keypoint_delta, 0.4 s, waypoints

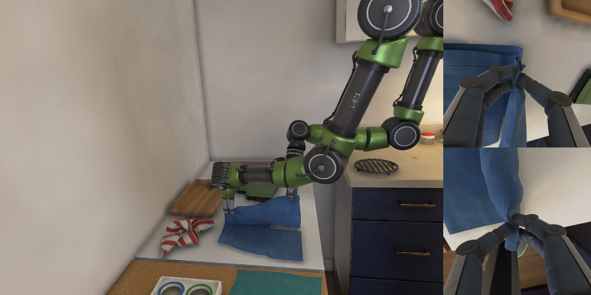R 213 507 1049, -7 99 10, 32 -8 94, 0, tips 0 -11 144, 12 1 146, -12 3 145. L -11 564 1095, 1 96 28, 21 -28 94, 0, tips 0 7 146, 12 -10 147, -12 -9 146. Base. Camera 644, -2 27 96, 100 9 0

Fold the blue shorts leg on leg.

R499500494499500500499500500t500527484i500476486m500479488 L499500495501500503501500503t500468479i500525487m500523488 B500500500
